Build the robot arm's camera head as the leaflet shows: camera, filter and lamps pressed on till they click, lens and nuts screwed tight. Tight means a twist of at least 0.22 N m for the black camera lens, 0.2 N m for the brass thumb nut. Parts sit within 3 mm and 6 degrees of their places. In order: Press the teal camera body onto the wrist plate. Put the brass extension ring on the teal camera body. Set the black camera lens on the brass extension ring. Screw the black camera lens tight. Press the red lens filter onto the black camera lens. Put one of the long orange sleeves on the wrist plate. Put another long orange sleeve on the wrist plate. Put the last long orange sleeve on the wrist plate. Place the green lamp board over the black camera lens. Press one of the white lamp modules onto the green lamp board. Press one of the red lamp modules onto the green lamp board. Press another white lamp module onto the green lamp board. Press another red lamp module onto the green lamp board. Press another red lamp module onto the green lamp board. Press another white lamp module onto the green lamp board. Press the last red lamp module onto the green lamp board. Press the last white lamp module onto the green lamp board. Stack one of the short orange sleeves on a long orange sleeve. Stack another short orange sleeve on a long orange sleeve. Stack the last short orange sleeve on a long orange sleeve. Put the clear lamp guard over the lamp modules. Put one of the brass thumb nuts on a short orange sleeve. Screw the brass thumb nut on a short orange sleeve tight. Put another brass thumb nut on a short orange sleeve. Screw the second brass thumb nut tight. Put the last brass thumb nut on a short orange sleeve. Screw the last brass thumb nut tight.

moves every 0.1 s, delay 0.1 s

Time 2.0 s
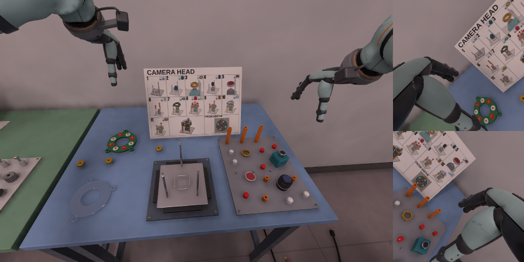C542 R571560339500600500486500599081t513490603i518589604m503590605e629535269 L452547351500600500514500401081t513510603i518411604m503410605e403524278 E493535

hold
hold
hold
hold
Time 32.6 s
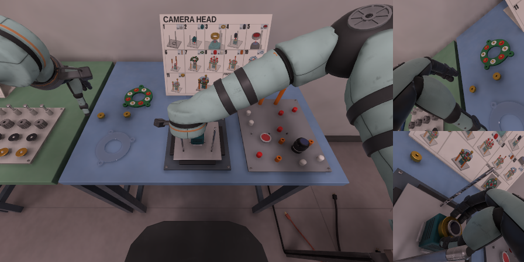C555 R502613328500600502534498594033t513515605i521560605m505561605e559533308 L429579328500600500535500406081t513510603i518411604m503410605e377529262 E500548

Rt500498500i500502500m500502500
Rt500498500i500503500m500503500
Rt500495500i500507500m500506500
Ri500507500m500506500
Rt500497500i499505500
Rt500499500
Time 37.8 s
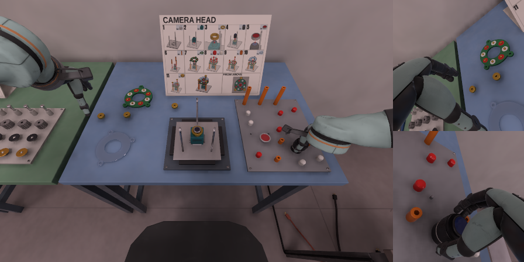C555 R588621321500600500566500575051t513508605i520572605m505571605e622531273 L429579328500600500535500406081t513510603i518411604m503410605e376529262 E500548

Rt500504500i500495500m500495500
Rt500504500i500495500m500495500
Rt500504500i500495500m500495500
Rt500504500i500495500m500495500
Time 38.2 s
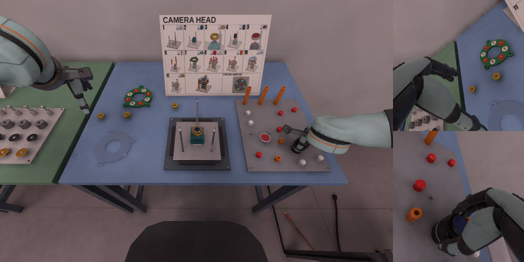C555 R588621321500600500566500575040t513513605i520565605m505565605e622531273 L429579328500600500535500406081t513510603i518411604m503410605e376529262 E500548

Rt500499500i500495500m501500500
Rt500501500i500499500m500499500
Rt500506499i500499499m500497499
Rt500511498i500497499m500495498
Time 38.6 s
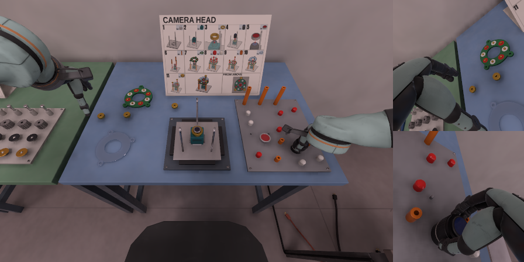C555 R588621321500600500566500575038t513513605i520562606m505564606e622531273 L429579328500600500535500406081t513510603i518411604m503410605e376529262 E500548

Rt500509499m500496499
Rm500495499
Ri499496500
Rt501508499
hold
R500497499t501509499
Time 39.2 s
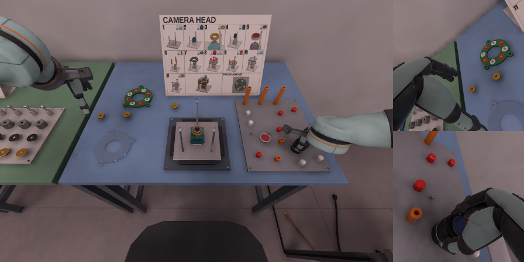C555 R588621321500600500566500575035t513514605i520561605m505563605e622531273 L429579328500600500535500406081t513510603i518411604m503410605e376529262 E500548

R500489499
R498480499500499500500
R488476503500494500500
R476475507500488500500
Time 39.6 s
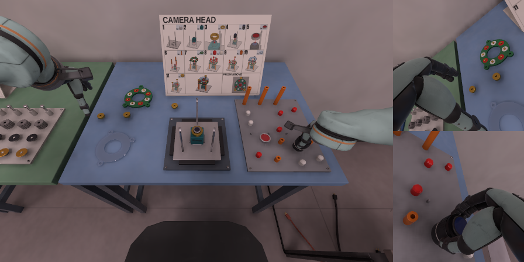C555 R587616321500600500564500577035t513515605i520562606m505563605e623529271 L429579328500600500535500406081t513510603i518411604m503410605e376529262 E500548

R467477510500484500500t500511498i500495499m500494498
R464480512500482500500
R463481512500481500500
R463481511500481500500
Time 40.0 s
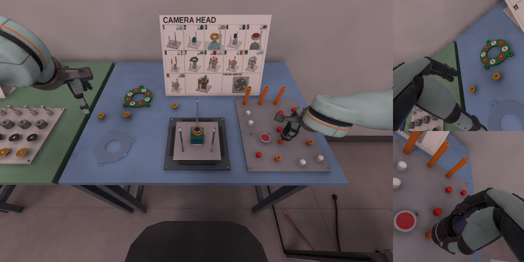C555 R572607326501600500543500590035t513515605i520561605m506563605e620525274 L429579328500600500535500406081t513510603i518411604m503410605e376529262 E500548

R463480511500481501500
R463480512500481501500e485490513
R463481512500481501500e484489513
R463481511501481500500
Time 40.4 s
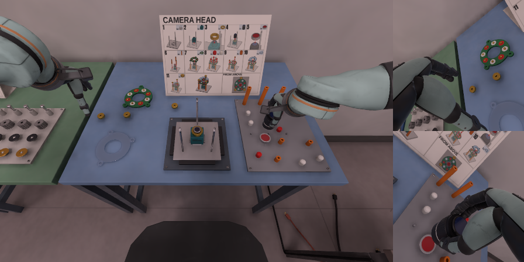C555 R556599331501600500515500599035t513515604i521561605m506563605e613521280 L429579328500600500535500406081t513510603i518411604m503410605e376529262 E500548

R463484509501481500500
R463486507500481501500
R463491504500481501500
R463495501500481501500
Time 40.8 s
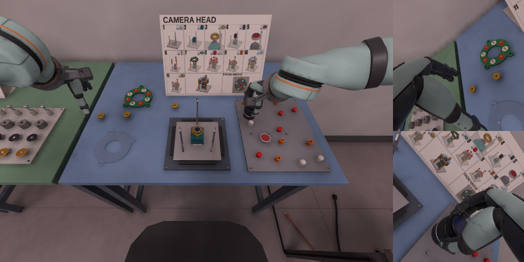C555 R539593335501600500486500599035t513515604i521561605m506563605e606518285 L429579328500600500535500406081t513510603i518411604m503410605e376529262 E500548

R463500498500481501500
R462504495500481501500
R461508492500481501500t502511498
R462511490501481501500
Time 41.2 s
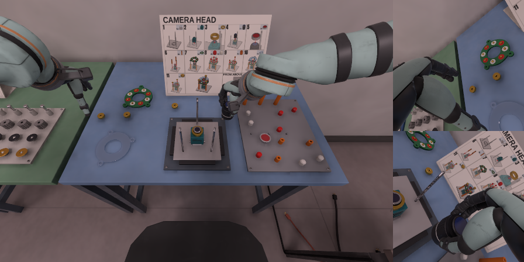C555 R522594334500600500458500591035t513515604i521561605m506563605e598518292 L429579328500600500535500406081t513510603i518411604m503410605e376529262 E500548

R462513488500481501500
R463513488500481501500
R470510490500484501500
R478507493500489501500e482506509
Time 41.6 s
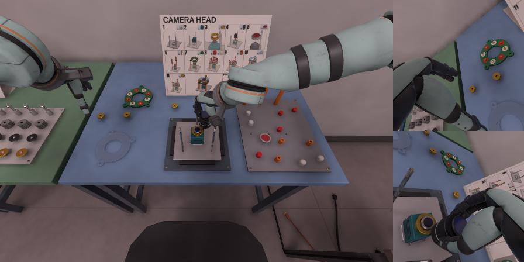C555 R506600330500600500434500575034t514515604i521561605m506563605e588523299 L429579328500600500535500406081t513510603i518411604m503410605e376529262 E500548

R488504495500494501500
hold
hold
hold
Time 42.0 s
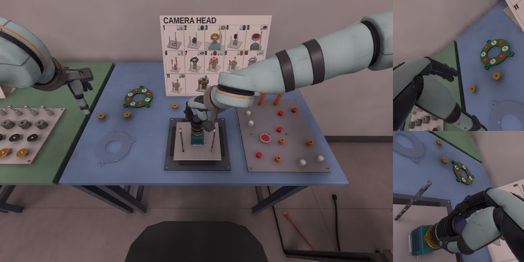C555 R501602328500600500429500570034t514515604i521561605m506563605e583524302 L429579328500600500535500406081t513510603i518411604m503410605e377529262 E500548

hold
hold
R501498499t499511498i499495499
R502498500
hold
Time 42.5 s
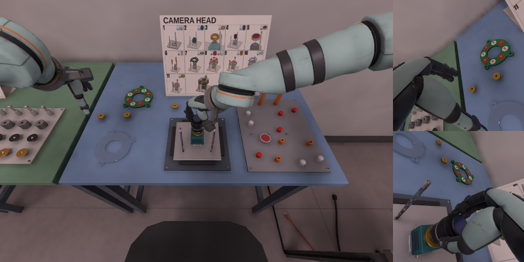C555 R501602329500600500429500570034t514515604i520561605m506563605e584524302 L429579328500600500535500406081t513510603i518411604m503410605e376529262 E500548

hold
hold
R500500496500500499500
R500502495
R500504496
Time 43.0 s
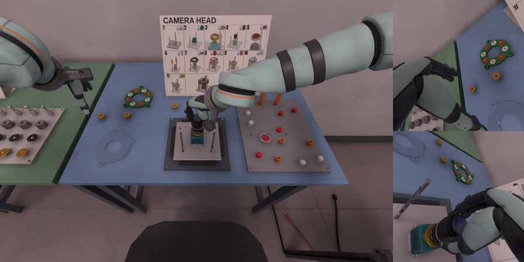C555 R501602328500600500429500570034t513515604i520561605m506563605e583524302 L429579328500600500535500406081t513510603i518411604m503410605e376529262 E500548

R500504498
R501502499
hold
hold
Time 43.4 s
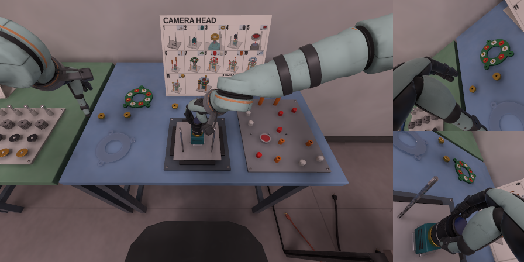C555 R501604328500600500429501570035t513515604i520561605m506563605e583526302 L429579328500600500535500406081t513510603i518411604m503410605e376529262 E500548

R501499499
R501500499501504500500
R501500499500522500500
R501499500500541500500
R500499501500550500500t502511498
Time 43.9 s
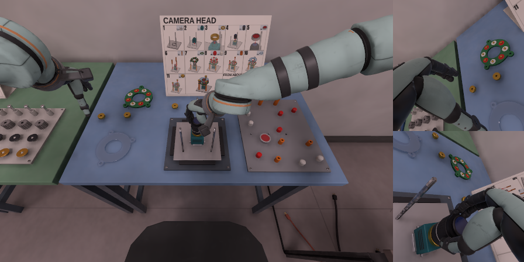C555 R501605328500600500439500579034t513515604i520561605m506563605e581526303 L429579328500600500535500406081t513510603i518411604m503410605e376529262 E500548

R500499500500552500500
R501499500500552499500
R501499500501552499500
R502499500501552499500
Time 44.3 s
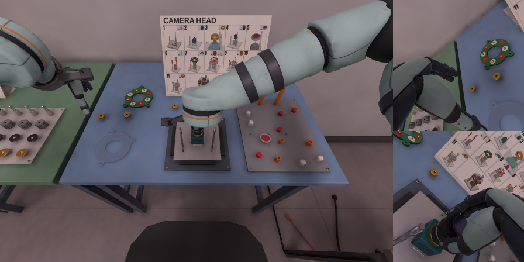C555 R501605329500600499511501599035t513515604i520561605m506563605e564525306 L429579328500600500535500406081t513510603i518411604m503410605e377529262 E500548

R502499499500552499500
R502499499500552499500
R502499499500551500500
R502499499500551500500
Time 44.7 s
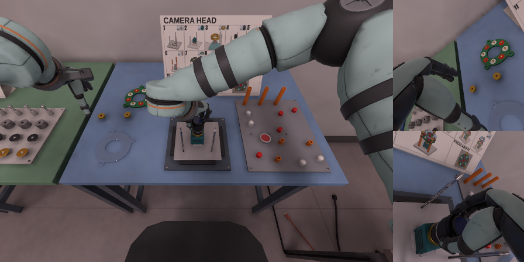C555 R502605329500600499579500562034t513515604i520561605m506563605e549527306 L429579328500600500535500406081t513510603i518411604m503410605e377529262 E500548

R502499498500551500500e484519501
R502499498500551500500
R502499498500550499500
R502499498500550499500
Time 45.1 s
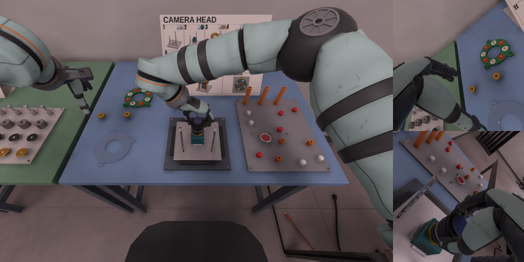C555 R502604329499600499599500487034t514515604i520561605m506563605e542534306 L429579328500600500535500406081t513510603i518411604m503410605e377529262 E500548

R502500498501547500500t501508499i499496499m500496499
R502500498501529500500t500503500i500499500m500498500e507518504
R502499498500510500500t500499500i500501500m500501500
Rt500499500
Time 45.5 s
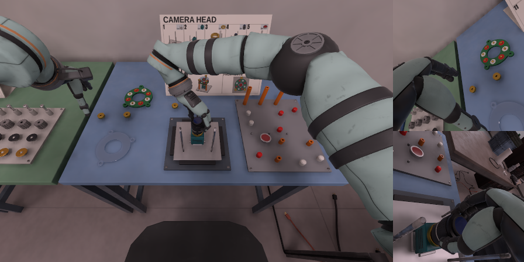C555 R502604328500600500572500430035t514514604i520561605m506563605e543542307 L429579328500600500535500406081t513510603i518411604m503410605e377529262 E500548

Rt500499500i500502500m500502500
Rt500498500i500503500m500503500
Rt500494500i500507500m500506500
R501499499t500493500i500508500m500506500
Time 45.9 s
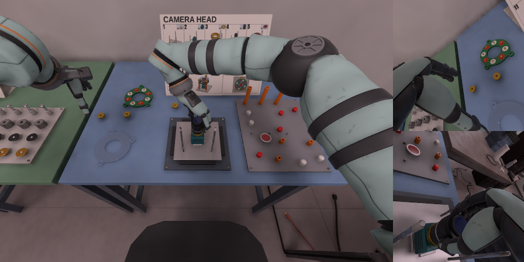C555 R502604328500600500571500429040t514512604i521564605m506565605e544542307 L429579328500600500535500406081t513510603i518411604m503410605e377529262 E500548

Rt499496500
Ri499503500
hold
Rt500501500
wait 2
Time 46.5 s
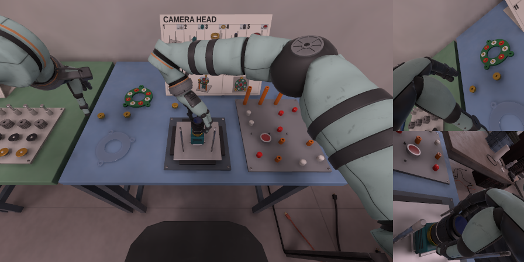C555 R502604328500600500571500430051t513507604i520571605m506571605e543542307 L429579328500600500535500406081t513510603i518411604m503410605e377529262 E500548

R501499499500478501500
R501499499500456501500
R501498498500449500500
R501497498501449500500
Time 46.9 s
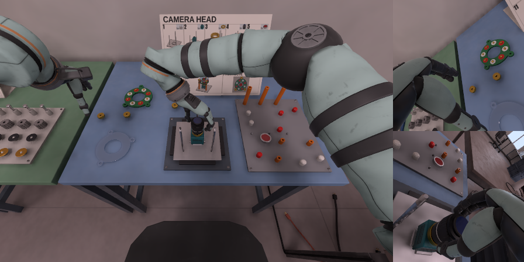C555 R502605328499600499594500466051t513508604i520571605m506571605e542538306 L429579328500600500535500406081t513510603i518411604m503410605e377529262 E500548

R501498498501449500500e509482498
R502498499500449500500
R502498500500450500500
R501499499500450500500e522490501
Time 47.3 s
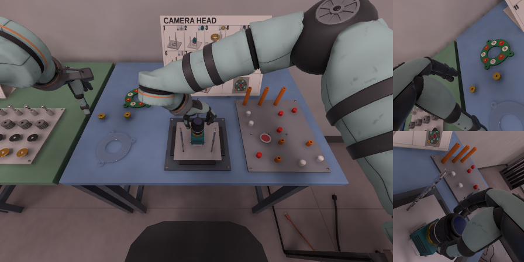C555 R502605329500600500590500543051t513508604i520571605m506571605e545530306 L430579328500600500535500406081t513510603i518411604m503410605e377529262 E500548

R500498498500449501500
R501498499500449501500
R501498499500450500500
R501498499500450500500
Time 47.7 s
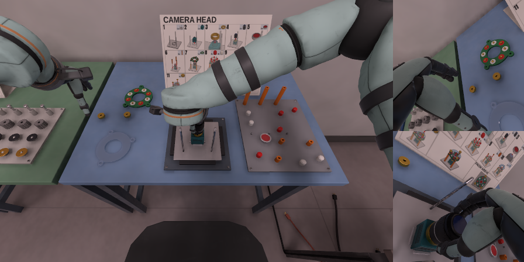C555 R502605328501600500533500594051t513508604i520571605m506571605e557524306 L429579328500600500535500406081t513510603i518411604m503410605e377529262 E500548

R501498499499450501500
R502499499499449501500
R502499500499449501500
R502499500500453501500
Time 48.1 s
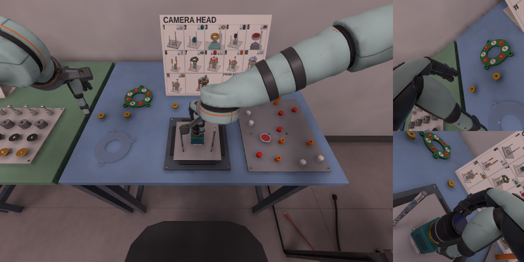C555 R502605328502600500457501590051t513508604i520571605m506571605e575524304 L429579328500600500535500406081t513510603i518411604m503410605e376529262 E500548

R502498501500472502500
R501498501
R500499500499499501500
Rt500503500i500497500m500497500
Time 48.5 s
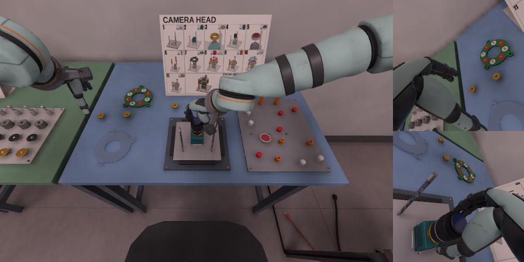C555 R502604328500600500428500570051t513508604i520571605m506571605e583525302 L429579328500600500535500406081t513510603i518411604m503410605e376529262 E500548

R501499500500501500500t500505500i500495500m500495500
Rt500505500
Rt500505500i500495500m500495500
Rt500504500i500495500m500495500
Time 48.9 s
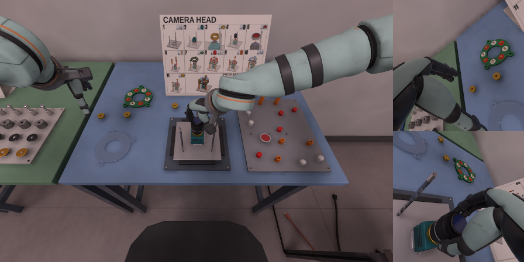C555 R502604328500600500428500570042t513512604i520567605m506566605e583525302 L429579328500600500535500406081t513510603i518411604m503410605e376529262 E500548

Rt500504500i500495500m500495500
Rt500504500i501500500m499500500
Rt500502500i500499500m500499500
Rt500506499i500497499m500497499
Rt501510498i499494499m500494498
R501499499500503500500
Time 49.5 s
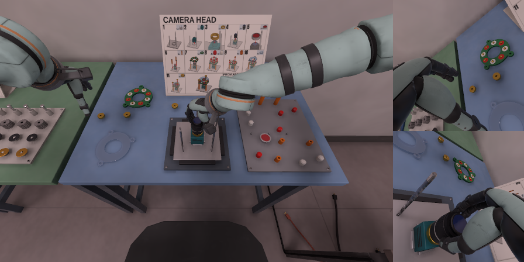C555 R502604328500600500429500570036t513515604i520564605m506564605e583525302 L429579328500600500535500406081t513510603i518411604m503410605e376529262 E500548

R501499498500522500500t501510498i499493499m500494498
R501499498500542500500m500494499
R501499499500551500500
R500499499500553500500
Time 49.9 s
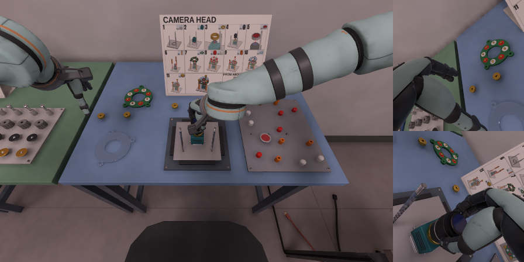C555 R502605328500600499464501593035t513516604i520563605m506563605e579526304 L429579328500600500535500406081t513510603i518411604m503410605e376529262 E500548

R500498499500553499500
R501499499500554499500
R501499499501554499500
R501499499501553499500
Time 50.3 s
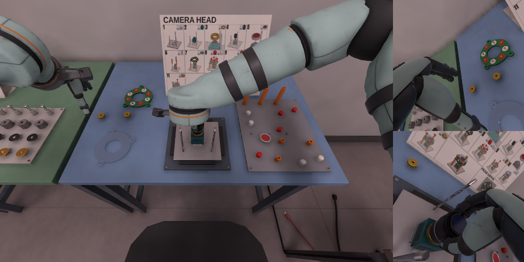C555 R502605328499600499542501591035t512514604i520562605m506562605e560525306 L429579328500600500535500406081t513510603i518411604m503410605e377529262 E500548

R501499499500553499500i500496499m500496499
R501499499500553500500e472518501
R501499499500553500500
R501499499500553500500t503512499i499496500
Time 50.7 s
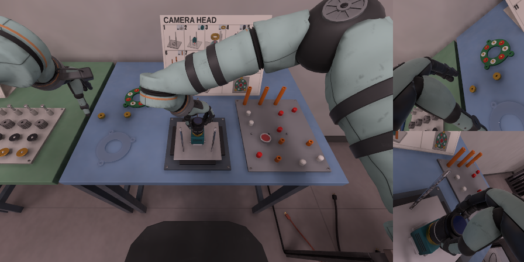C555 R502605328499600500595501532035t512514604i520562605m506562605e547529306 L430579328500600500535500406081t513510603i518411604m503410605e377529263 E500548

R501499499500553500500
R501499499500553500500
R502499500500553500500e501525504
R502499500500553500500
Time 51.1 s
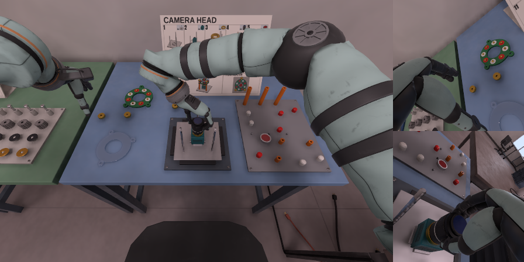C555 R502605328499600500589501454035t512515605i520563605m506562605e542537307 L430579328500600500535500406081t513510603i518411604m503410605e377529262 E500548

R502500499500553500500
R502500499500553500500
R503499499500553500500t504511498
R503500499500553500500e538540501
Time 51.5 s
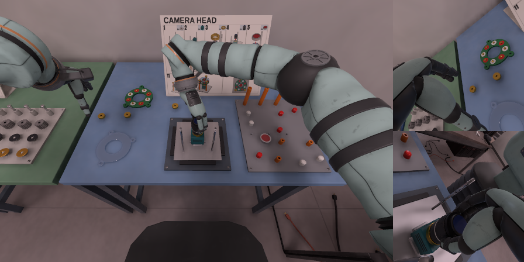C555 R502605328500600501529501404035t512515605i520563605m506563605e549549309 L430579328500600500535500406081t513510603i518411604m503410605e377529262 E500548

R503500499499554501500
R503499499500554501500
R503500499500553500500
R503500499500554501500e530547481
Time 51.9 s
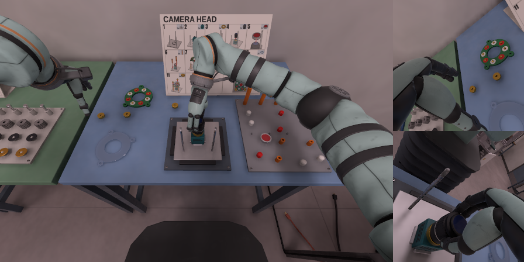C555 R502604328501600501451502413035t512515604i520563605m506563605e566566307 L430579327500600500535500406081t513510603i518411604m503410605e377529262 E500548

R502499499500554501500
R502500499500550501500t503508499i500496499m500496499
R502499499499531501500t501503500i500498500m500498500
R502499499499511501500t500499500i500501500m500501500
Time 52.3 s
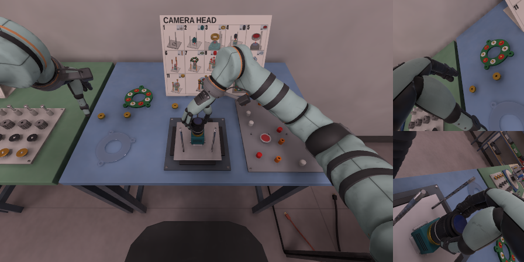C555 R502605328501600501405501469035t512515604i520563605m506563605e578584299 L429579328500600500535500406081t513510603i518411604m503410605e376529262 E500548

Rt500498500
Rt500498500i500502500m500501500
Rt500497500i500502500m500502500
Rt500494500i500506500m500506500
Rt501494500m500507500
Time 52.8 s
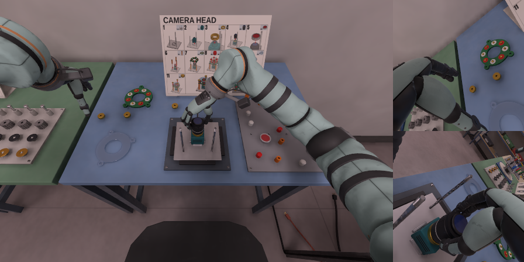C555 R502605328500600500404500473040t512513604i520566606m506565605e579586298 L429579328500600500535500406081t513510603i518411604m503410605e376529262 E500548

Rt501496500m500505500
Rm500502500
hold
hold
R501499498501478500500
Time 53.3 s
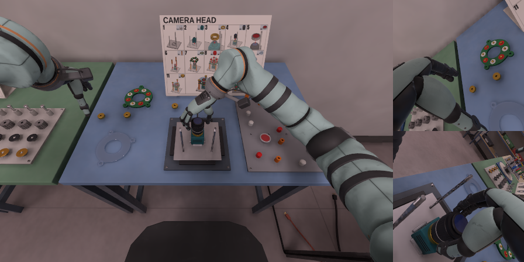C555 R502605328500600500404500473051t513508604i520571606m506572605e579586298 L429579328500600500535500406081t513510603i518411604m503410605e376529262 E500548

R501499498501455500500e483469519
R500498500500448500500
R500498500499448500500
R500498499500447500500
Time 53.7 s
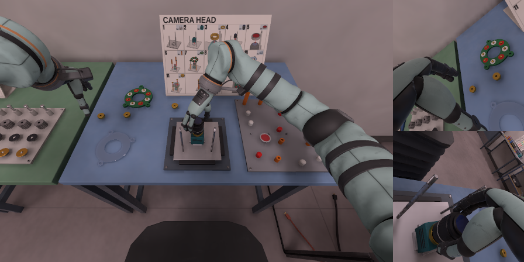C555 R502605328500600501431501427051t513507604i520571606m506572605e572575304 L429579328500600500535500406081t513510603i518411604m503410605e376529262 E500548

R501497498501448501500
R501497498500448501500
R501498499500447500500
R500498499501447500500
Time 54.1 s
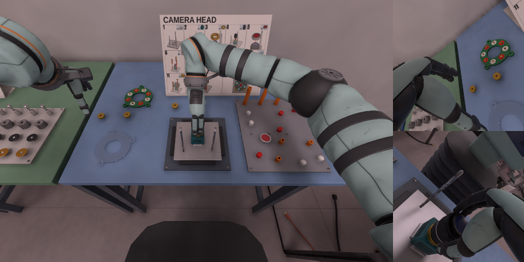C555 R502605328499600500504500400051t513507604i520571606m506572605e557555309 L429579328500600500535500406081t513510603i518411604m503410605e377529262 E500548

R500498498501447500500
R501499498501447500500e477477494
R502499498501447500500
R501499498501447500500
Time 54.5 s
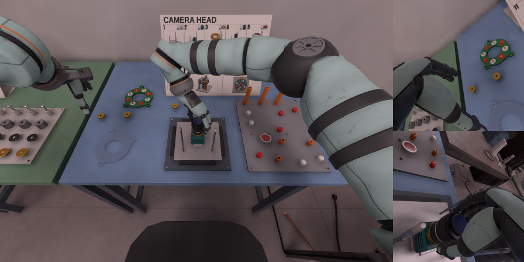C555 R502605328499600500575500433051t513507604i520571606m506572605e544542307 L429579328500600500535500406081t513510603i518411604m503410605e377529262 E500548

R501499498500447500500
R501499499500447500500e506482498
R501499499500447500500
R501498499501448500500
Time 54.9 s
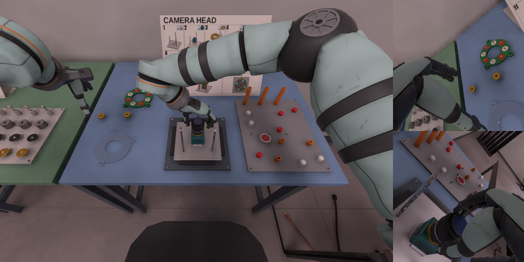C555 R502605328500600499600500509051t513507604i520571606m506572605e543533306 L430579328500600500535500406081t513510603i518411604m503410605e377529262 E500548

R501498499501448500500e521486500
R501498499500448500500
R501498499500449500500
R501499499500449501500e538496501
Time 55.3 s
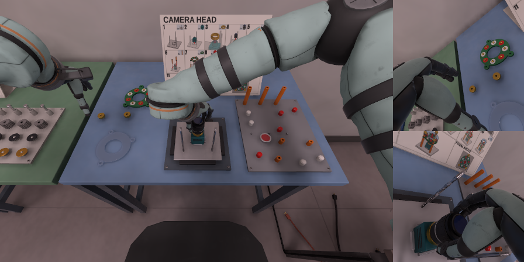C555 R502605328501600500562500578051t513507604i520571606m506572605e552525306 L429579328500600500535500406081t513510603i518411604m503410605e377529262 E500548

R501499498499448501500
R501499499499448501500
R501499500500448501500
R502499500500449501500
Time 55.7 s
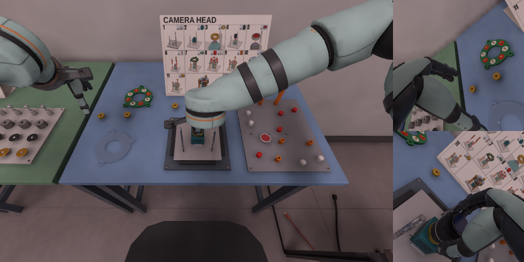C555 R502605328501600500487501599051t513507604i520571606m506572605e570524305 L429579328500600500535500406081t513510603i518411604m503410605e377529262 E500548

R502498499500452501500
R501498500500471501500
R501499501500491501500
R501499501499499501500
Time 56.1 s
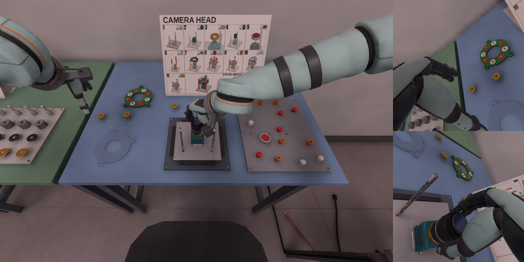C555 R502605328501600501429500571051t513507604i520571606m506572605e583525302 L429579328500600500535500406081t513510603i518411604m503410605e376529262 E500548

Rt500503500i500498500m500497500
Rt500506500i500495500m500495500
Rm500495500
Rt500505500i500495500m500495500
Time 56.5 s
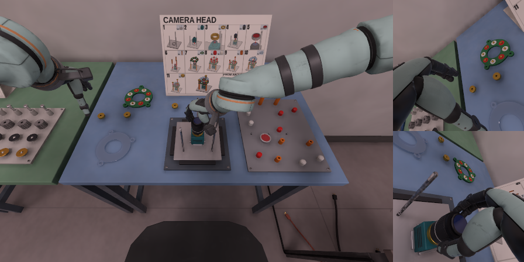C555 R502605328500600501428500570047t513510604i520569606m506569605e584526302 L429579328500600500535500406081t513510603i518411604m503410605e376529262 E500548

Rt500504500i500495500m500495500
Rt500504500i500495500m500495500
Rt500504500i500499500m500495500
Rt500501500i500498500m500499500
Rt500505499i500496499m500498499
